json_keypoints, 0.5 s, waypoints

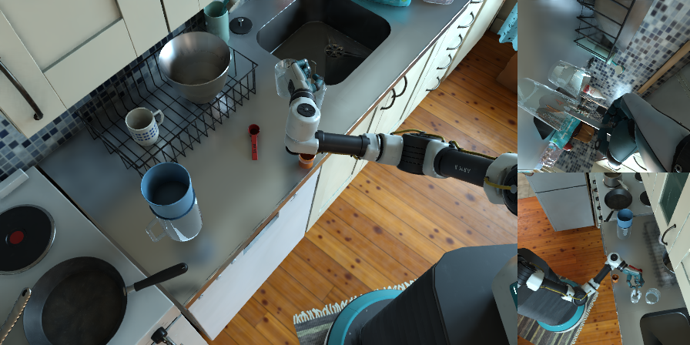R 338 -672 1085, -69 -69 -23, 71 -70 -2, 2, tips 18 33 107, 18 57 108, 6 45 64, -10 43 57, -22 41 52. Camera 527 117 1972, -2 -48 -88, -100 6 -1
{"arm": {"points": [420.2, -589.7, 1113.1, 329.7, -664.3, 1085.3, 345.7, -680.1, 1084.8], "thumb": [17.8, 33.3, 106.9], "index": [18.4, 56.8, 108.3], "middle": [6.3, 44.9, 64.1], "ring": [-9.9, 42.7, 57.2], "little": [-22.1, 41.0, 52.0]}}

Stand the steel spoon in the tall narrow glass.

{"arm": {"points": [423.2, -589.2, 1076.0, 332.8, -665.1, 1052.0, 347.0, -679.1, 1051.3], "thumb": [17.5, 38.8, 103.9], "index": [19.0, 51.5, 105.7], "middle": [6.3, 44.9, 64.3], "ring": [-9.9, 42.8, 57.2], "little": [-21.8, 41.0, 52.0]}}
